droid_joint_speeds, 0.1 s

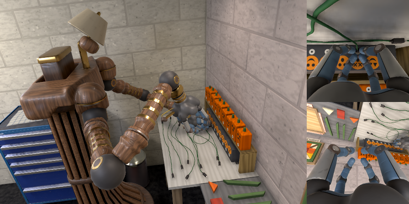R joints 79 91 -59 130 95 -92 -7, 571 -353 411, 42 11 -90, 44 84 31, 35, tips 0 -28 179, 27 0 178, 0 27 178, -27 0 178. L joints 56 55 -101 113 7 -71 22, 785 192 43, 79 3 -62, -46 69 -56, 12, tips 0 20 176, 21 -2 177, 3 -11 172, -12 4 173. Torso joints 309. Base. Camera 364 -1204 986, 2 90 -44, 99 -7 -10

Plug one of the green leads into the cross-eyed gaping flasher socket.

[0.00, 0.01, 0.01, -0.01, 0.01, 0.00, 0.00, 0.82, 0.000, 0.000, 0.000, 0.000, 0.000, 0.000, 0.000, 0.000, 0.000, 0.000, 0.000, 0.000, 0.04, 0.10, -0.04, 0.03, 0.12, 0.09, -0.01, 0.87, 0.000, 0.000, 0.000, 0.000, 0.000, 0.000, -0.004, -0.022, 0.009, -0.021, -0.006, 0.013, -0.006, 0.000, 0.000, 0.00]
